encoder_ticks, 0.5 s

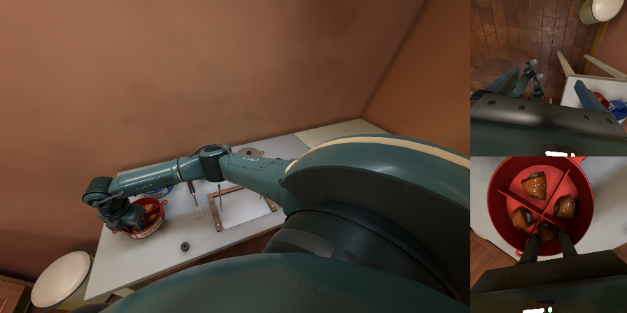R joints 65 4 -84 65 -114 83 110, 495 17 34, 0 0 -100, -76 -65 0, 37. L joints 92 80 -86 123 -86 95 -78, 355 339 238, -1 0 -100, 86 -52 -1, 110. Torso joints 488. Base. Head -44 42. Camera 89 -59 573, 53 -52 -67, -70 -71 0
2792,2099,1091,2787,753,2992,3304,37,3098,2953,1071,3446,1070,3134,1165,110,488,0,0,2048,1543,2523

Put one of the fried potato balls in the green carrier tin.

2803,2103,1097,2802,759,3005,3311,37,3098,2953,1071,3446,1070,3134,1165,110,488,0,0,2048,1545,2522
